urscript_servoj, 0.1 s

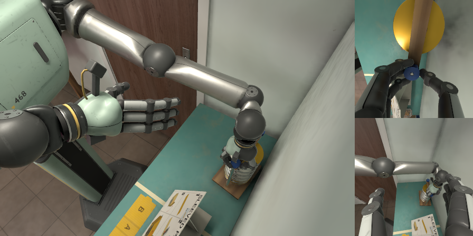R joints 73 49 -42 134 -62 -2 -171, 471 -1 646, 35 82 -45, 93 -33 12, 126, tips 0 -75 145, 23 74 147, 0 74 147, -23 74 147. L joints 66 -3 -12 22 -70 -80 -119, 702 99 276, 2 -1 -100, 96 -29 2, 30, tips 0 20 144, 23 -9 144, 0 -27 147, -23 -13 144. Torso joints 924. Base. Camera 657 -248 988, -25 53 -81, 94 35 -6
servoj([1.2697, 0.8549, -0.7325, 2.3434, -1.0766, -0.0282, -2.9849]) # right
rq_move(0) # right
set_thumb([0.000, -0.075, 0.145]) # right
set_index([0.023, 0.074, 0.147]) # right
set_middle([0.000, 0.074, 0.147]) # right
set_ring([-0.023, 0.074, 0.147]) # right
servoj([1.1527, -0.0586, -0.2049, 0.3826, -1.2155, -1.3900, -2.0850]) # left
rq_move(195) # left
set_thumb([0.000, 0.020, 0.144]) # left
set_index([0.023, -0.009, 0.144]) # left
set_middle([0.000, -0.027, 0.147]) # left
set_ring([-0.023, -0.013, 0.144]) # left
set_torso([0.924])
set_base([0.000, 0.000, 0.0000])

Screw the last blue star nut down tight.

servoj([1.2708, 0.8546, -0.7323, 2.3432, -1.0773, -0.0278, -2.9842]) # right
servoj([1.1423, -0.0567, -0.2098, 0.3932, -1.2209, -1.3854, -2.0822]) # left
rq_move(226) # left
set_thumb([0.000, 0.003, 0.137]) # left
set_index([0.023, -0.009, 0.143]) # left
set_middle([0.000, -0.011, 0.142]) # left
set_ring([-0.023, -0.011, 0.144]) # left
set_base([0.000, 0.000, 0.0004])
